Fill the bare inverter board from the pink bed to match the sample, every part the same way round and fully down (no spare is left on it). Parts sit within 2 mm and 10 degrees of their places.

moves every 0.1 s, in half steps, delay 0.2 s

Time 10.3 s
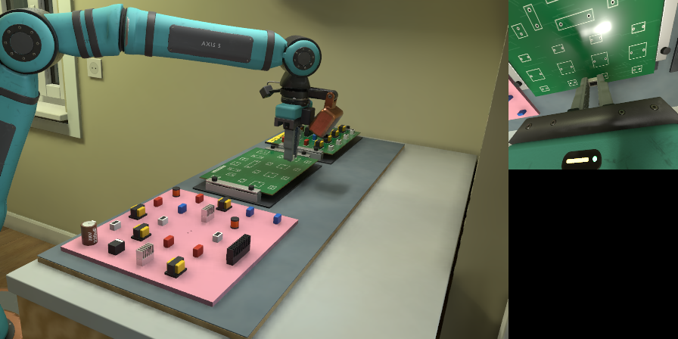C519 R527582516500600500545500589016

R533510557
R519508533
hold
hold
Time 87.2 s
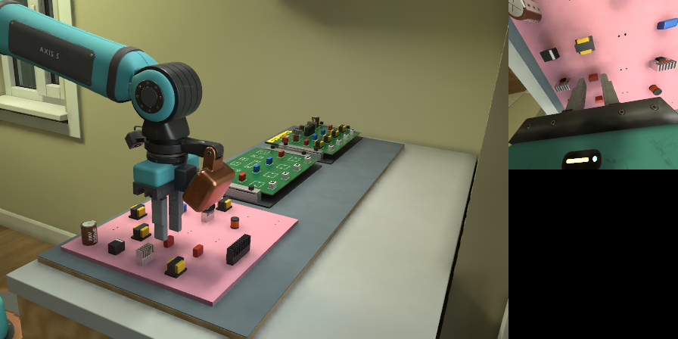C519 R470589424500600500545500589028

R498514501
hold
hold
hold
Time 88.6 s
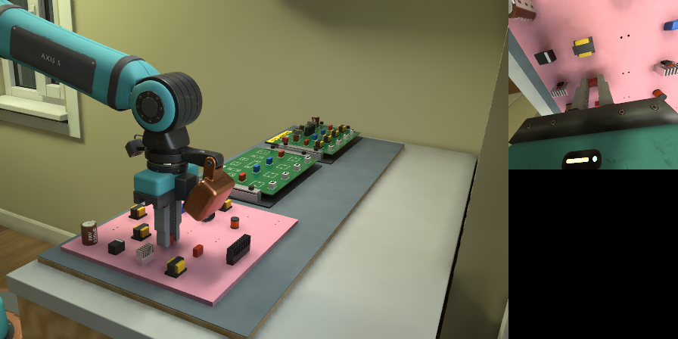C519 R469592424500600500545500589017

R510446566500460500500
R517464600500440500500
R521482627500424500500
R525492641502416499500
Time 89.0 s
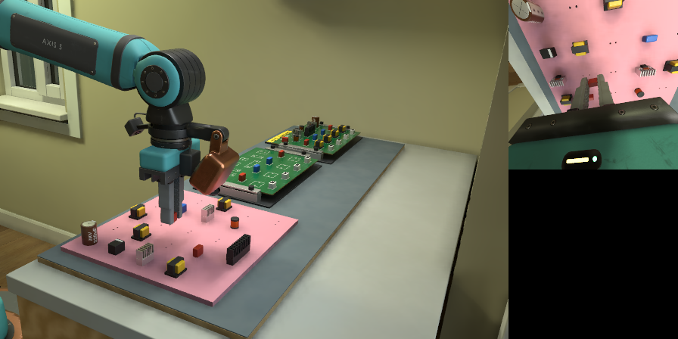C519 R471583430500600500533500595017

R525496648502410500500
R526498651502408500500
R525498652502408500500
R524498653502408500500
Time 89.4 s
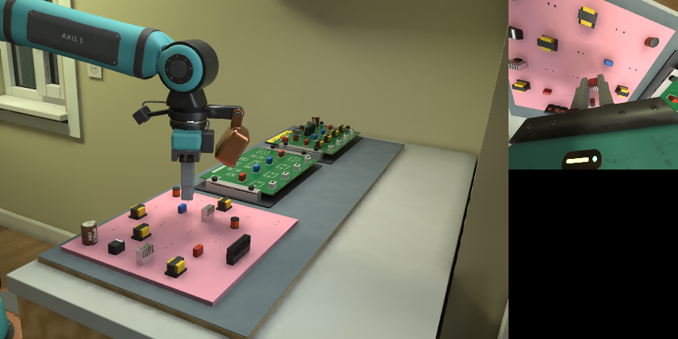C519 R475582451500600499488501599017

R525498651503408499500
R525498651503410499500
R525500645503412499500
R522504629503422500500
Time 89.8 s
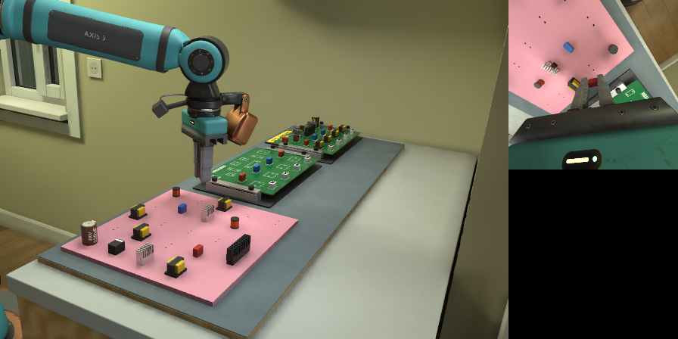C519 R479582478500600499437501577017

R517510601503438500500
R511512567503458500500
R505512537502476499500
R503510517
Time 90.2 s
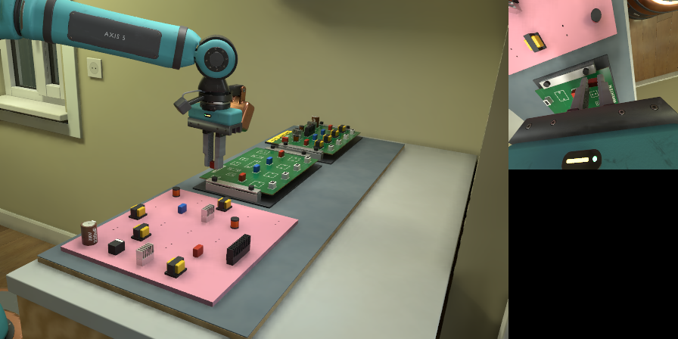C519 R482583496500600500413500549017

hold
hold
hold
R497498499
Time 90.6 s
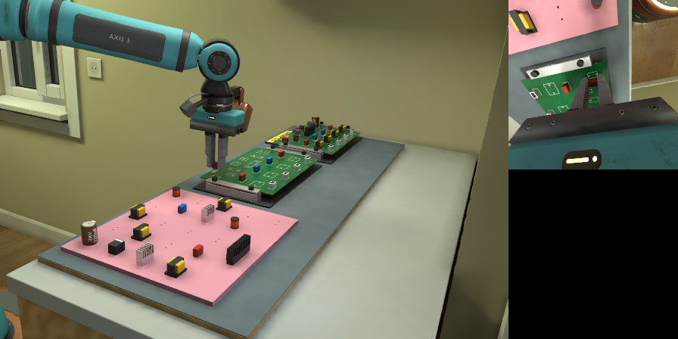C519 R483585498500600500411500545017

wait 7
R496496497
hold
hold
hold
hold
R499500498502500499500
R499504498504500498500
R499508498
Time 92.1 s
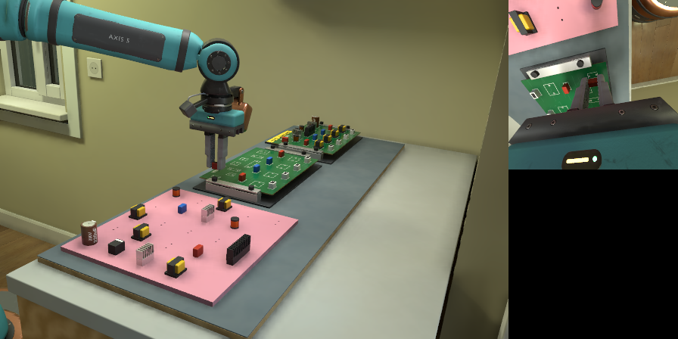C519 R483585498500600500411500545017

R496510497504500498500
R496510497
R496508497
R497508499
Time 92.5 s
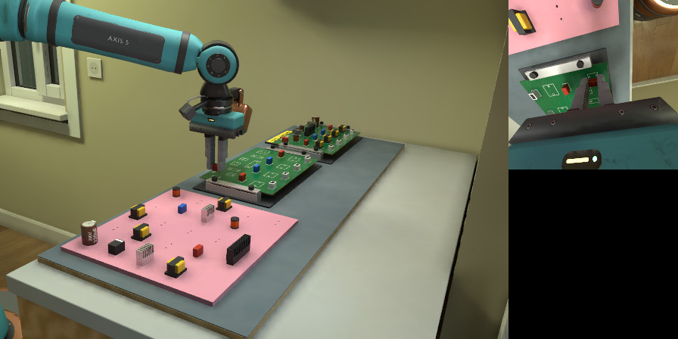C519 R483586497501600502411500545017

R497506499
R497508499
R499508498
R499508498
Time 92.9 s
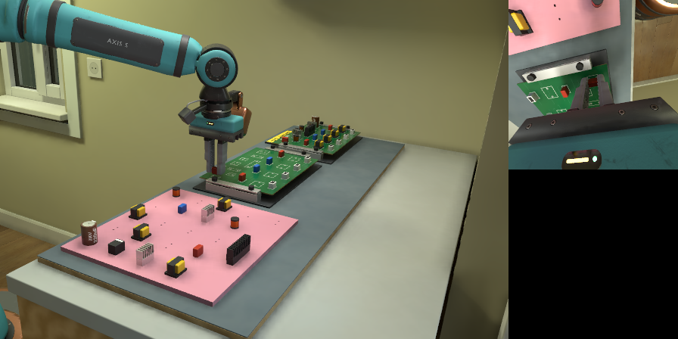C519 R483588497501600502411500545017

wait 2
R499502498
R499496498
R499494498
hold
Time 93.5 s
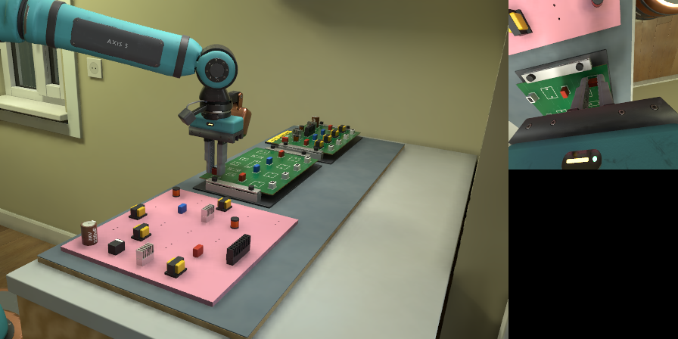C519 R483588497501600503411500545017

hold
R497498499
R497502499
R497504499
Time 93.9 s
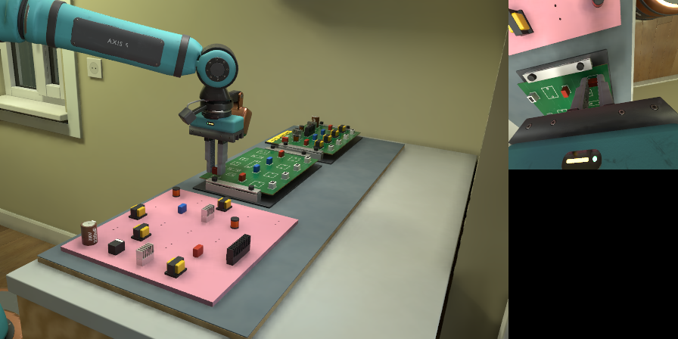C519 R483587497501600502411500545017

R497504499
R498506501
hold
hold
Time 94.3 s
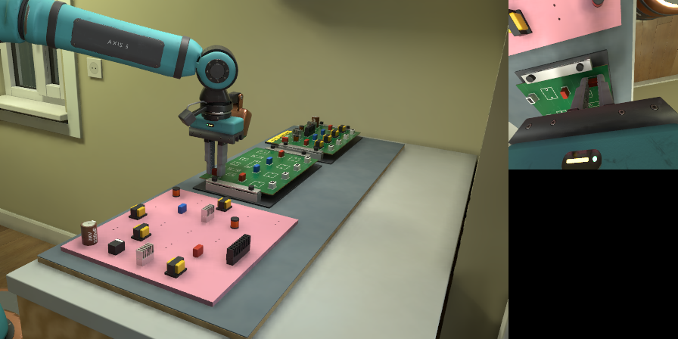C519 R483588497501600502411500545017

hold
hold
R497498499502500499515
hold
hold
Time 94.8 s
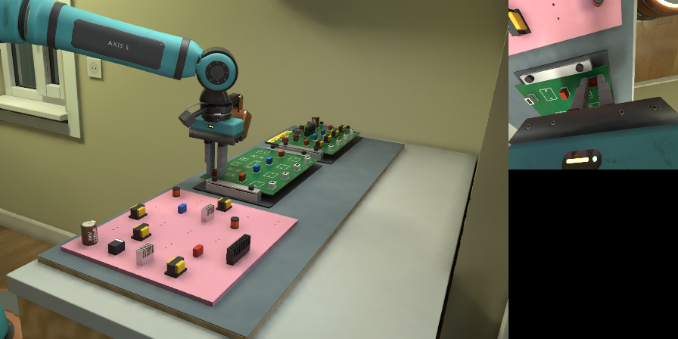C519 R483589497501600502411500545017

hold
R497494499
R497486499
R497476499
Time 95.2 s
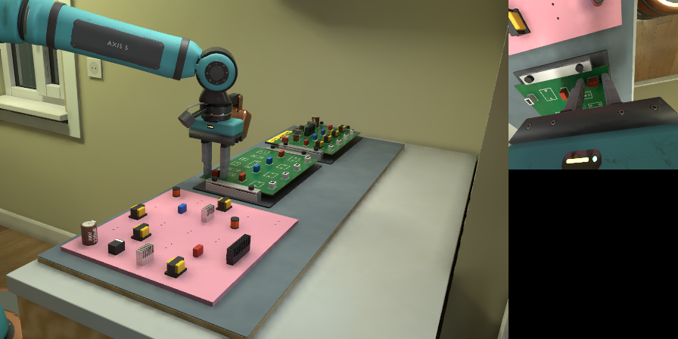C519 R483589497501600503411500545032

R498466496
R493466486500506500500
R486476467498518501500
R474486439498534501500
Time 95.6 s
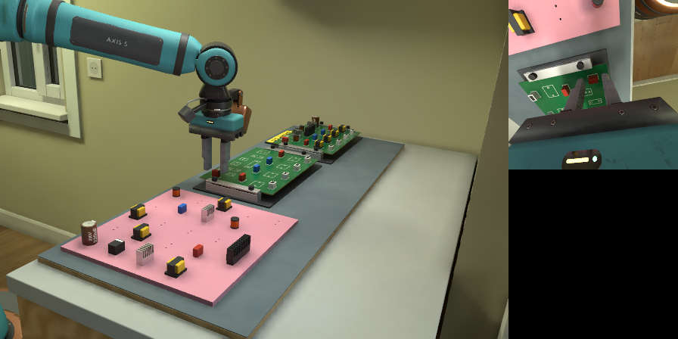C519 R483586497502600503411500545032

R460494410498552501500
R450496386500564500500
R444498368500572500500
R440498362498576501500
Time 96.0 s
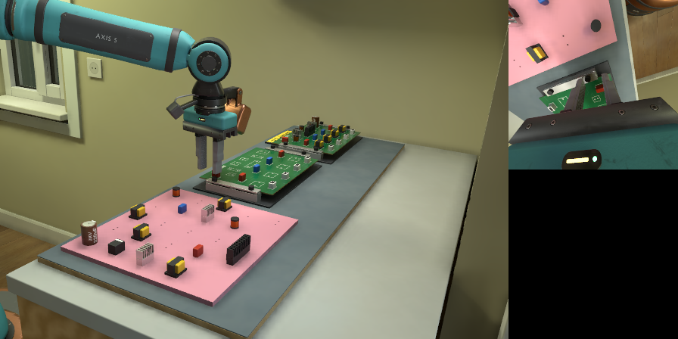C519 R478584485501600502424500565032

R441498360499578501500
R440498359497580500500
R440498359497580501500
R439498360496580503500
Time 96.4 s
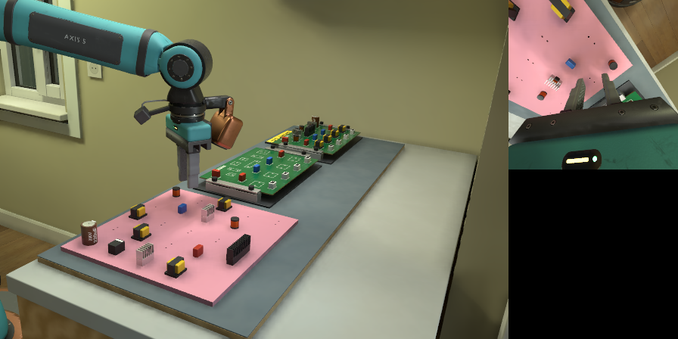C519 R470584466502600502452499588032

R439498360497580503500
R439498358498580501500
R438498360498580502500
R442502365498576502500
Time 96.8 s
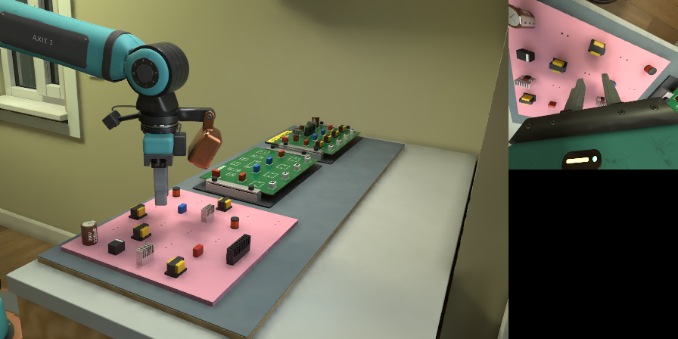C519 R461584444501600501493499600032

R448510377498568502500
R457514401498556502500
R469514432499538502500
R481510462498522501500
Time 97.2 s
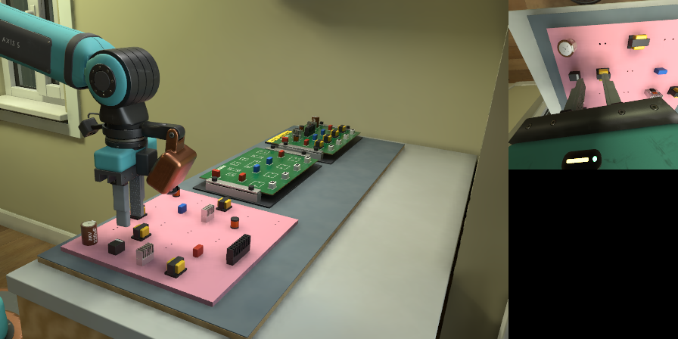C519 R452585422501600501537499593032

hold
hold
R499498498
hold
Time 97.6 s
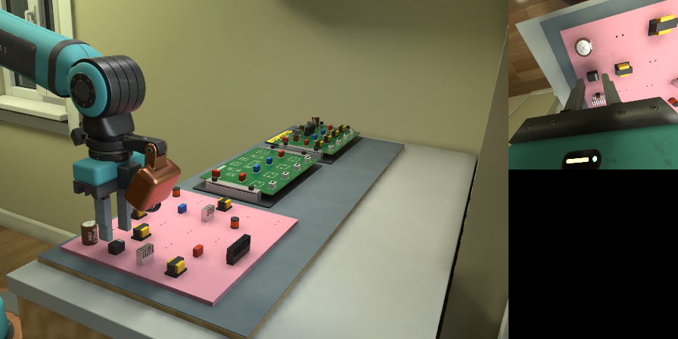C519 R450586417500600500545500589032

hold
R498498501
hold
R499498503
R499498503
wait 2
R498506501
R496514502
R496524502
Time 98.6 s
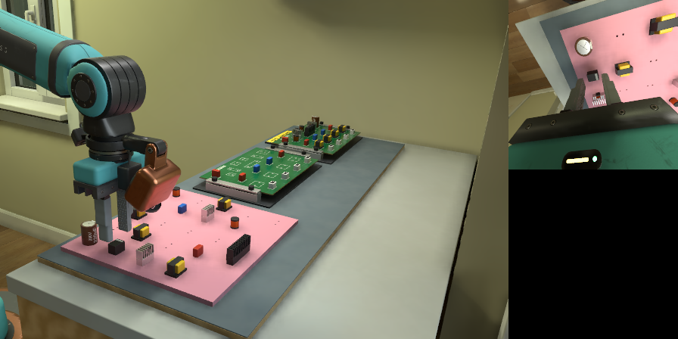C519 R450587417500600500545500589032

R496528502
R498528501
R498522501
R500514500
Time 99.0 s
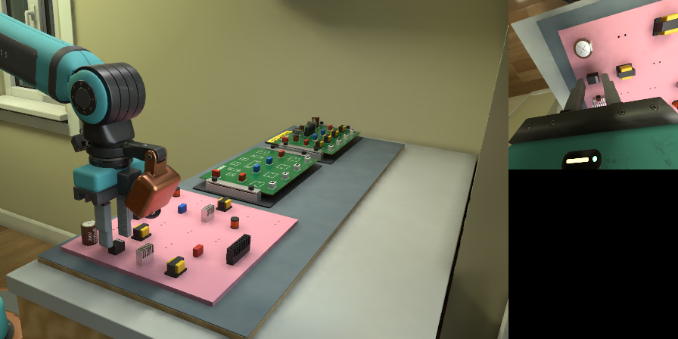C519 R450590417500600500545500589032

R498506501
hold
hold
hold
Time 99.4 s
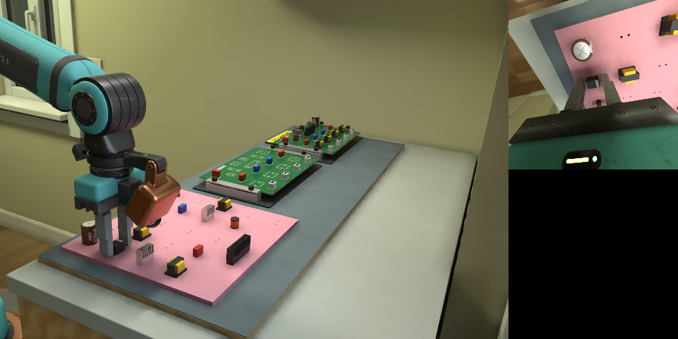C519 R450593417500600500545500589032

R498498501500500500468
hold
hold
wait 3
R498492501
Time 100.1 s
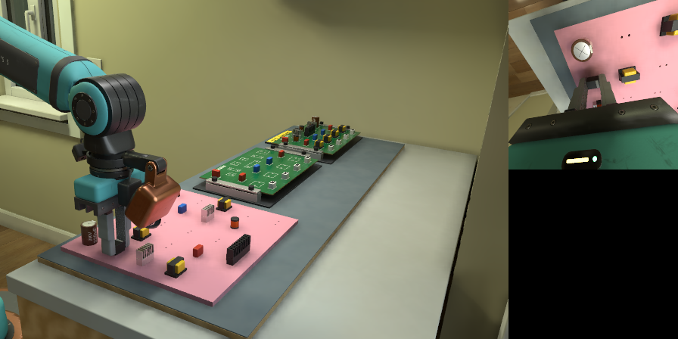C519 R450593417500600500545500589021

R498484501
R500466504500496500500
R503446510500492500500
R509436527500478500500
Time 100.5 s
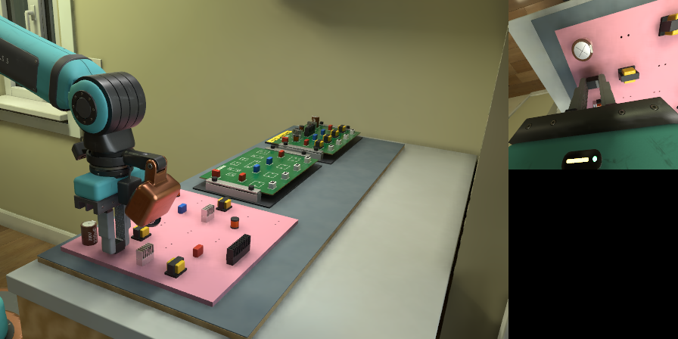C519 R450592417500600500545500589021

R517440548500460500500
R527456573500440500500
R536474591500422500500
R542488606502412499500
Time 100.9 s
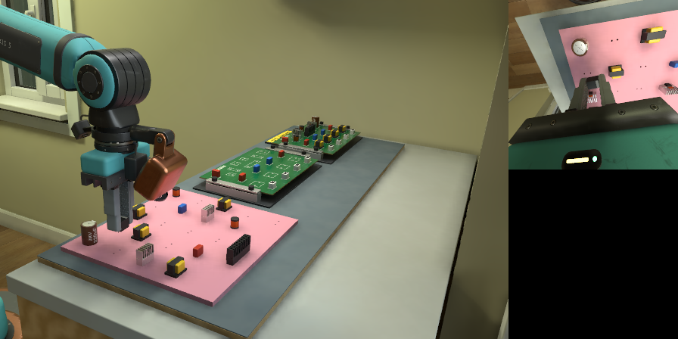C519 R452583421500600500533500594021

R545496612502406500500
R545498616502404500500
R546498615502402500500
R546498616502402500500
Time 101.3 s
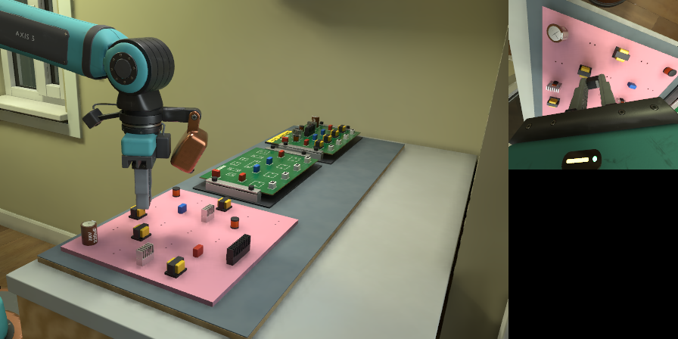C519 R458581437500600499487501599021

R547498616502400501500
R544498617503400499500
R544498616501402498500
R543498616501402499500
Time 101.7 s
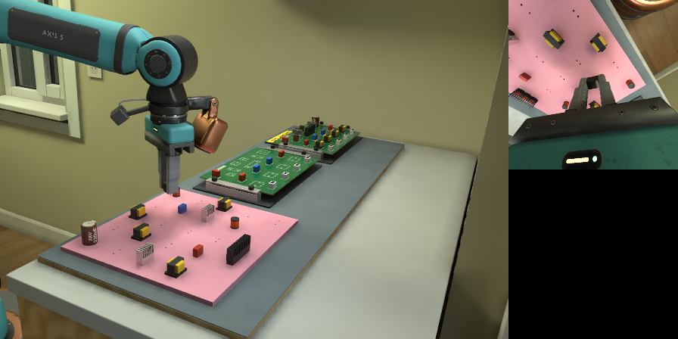C519 R466581455500600499438500578021

R545500616502402499500
R547500615503402501500
R546500615503402501500
R546498616500402500500
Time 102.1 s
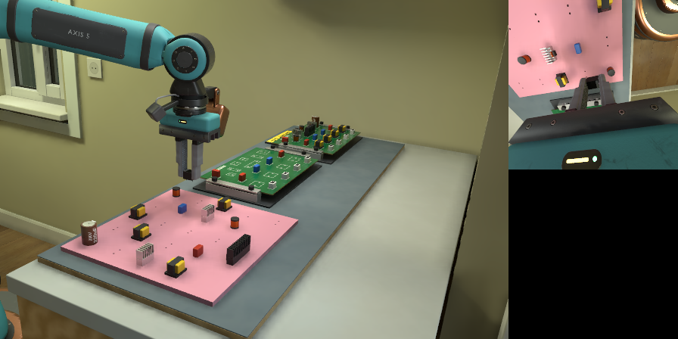C519 R474581475500600499404500529021

R546498616500400500500
R546498617502400500500
R546500615502402500500
R546500614502402500500
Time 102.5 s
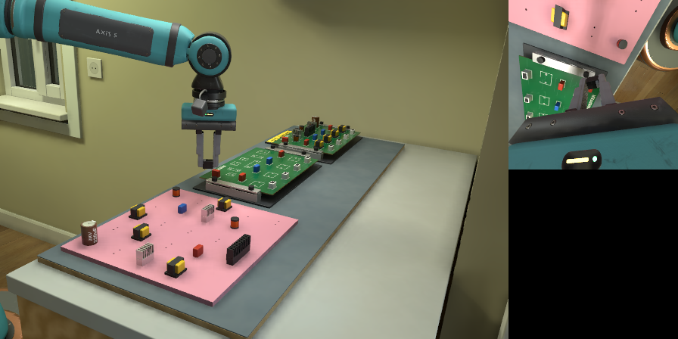C519 R480581491500600499402500483021

R545500615500402500500
R541502608500406500500
R537510598501416498500
R529514576503434500500
